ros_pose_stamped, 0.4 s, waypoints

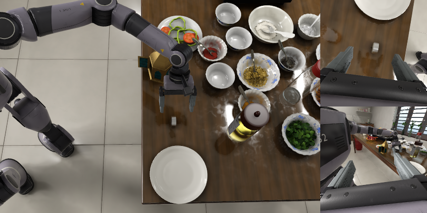R 373 -116 1072, -26 96 -7, 93 27 24, 94. L 506 519 841, 36 -34 -87, -69 -72 0, 94. Camera 689 156 1825, -21 31 -93, 72 69 6
right_pose: {position: {x: 0.3731, y: -0.1158, z: 1.0723}, orientation: {x: -0.372, y: -0.629, z: -0.476, w: 0.488}}
right_gripper: {position: 0.0940}
left_pose: {position: {x: 0.5058, y: 0.5188, z: 0.8412}, orientation: {x: 0.896, y: -0.361, z: 0.240, w: 0.095}}
left_gripper: {position: 0.0940}

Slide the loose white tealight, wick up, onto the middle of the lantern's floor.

right_pose: {position: {x: 0.3731, y: -0.1158, z: 1.0722}, orientation: {x: -0.372, y: -0.630, z: -0.476, w: 0.488}}
left_pose: {position: {x: 0.5099, y: 0.5074, z: 0.8086}, orientation: {x: 0.893, y: -0.370, z: 0.239, w: 0.097}}
left_gripper: {position: 0.0540}
